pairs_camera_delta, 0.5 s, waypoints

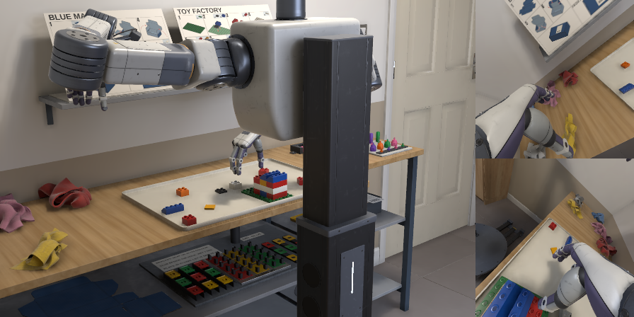R 36 29 1910, 4 96 26, -78 19 -59, 85, tips 15 -3 124, 24 96 126, 7 97 125, -10 41 63, -22 40 57. L -369 -143 1515, 2 96 27, 59 20 -78, 96, tips 15 12 123, 21 -106 124, 4 -106 125, -13 -107 122, -28 -104 102. Base. Camera 658, -3 -96 -27

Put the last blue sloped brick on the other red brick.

R: position x=-184 y=+31 z=-67 rotation rx=+0.3 ry=+1.9 rz=+1.3 grip=-1 thumb thumb_x=+0 thumb_y=+0 thumb_z=+0 index index_x=+0 index_y=+0 index_z=+0 middle middle_x=+0 middle_y=+0 middle_z=+0 ring ring_x=+0 ring_y=-1 ring_z=+3 little little_x=+1 little_y=+0 little_z=+3 | L: position x=+0 y=+0 z=+0 | base forward=+0 left=+0 turn_left=+0.0
